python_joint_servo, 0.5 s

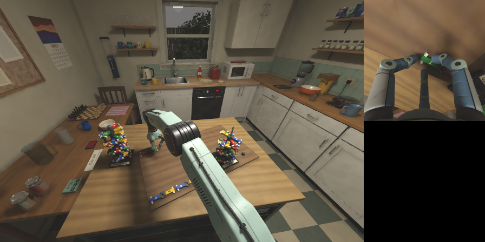R joints -7 56 49 -1 69 -82, 665 84 950, 0 -1 -100, 0 100 -1, 34, tips 0 -25 146, 22 13 147, -21 12 147. Torso joints 303. Base. Head -25 35. Camera 50 173 1573, 75 -35 -57, -42 -91 0
arm.servo_j([-0.127, 0.986, 0.853, -0.024, 1.199, -1.434])
arm.gripper.move(0.034)
arm.move_thumb(0.000, -0.025, 0.146)
arm.move_index(0.022, 0.013, 0.147)
arm.move_middle(-0.021, 0.012, 0.147)
torso.move(0.303)
base.move(0.000, 0.000, 0.000)
head.move(-0.436, 0.603)

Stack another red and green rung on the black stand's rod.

arm.servo_j([-0.129, 1.011, 0.870, -0.024, 1.156, -1.423])
arm.gripper.move(0.009)
arm.move_thumb(0.000, -0.016, 0.144)
arm.move_index(0.011, 0.007, 0.144)
arm.move_middle(-0.010, 0.006, 0.143)
head.move(-0.433, 0.603)
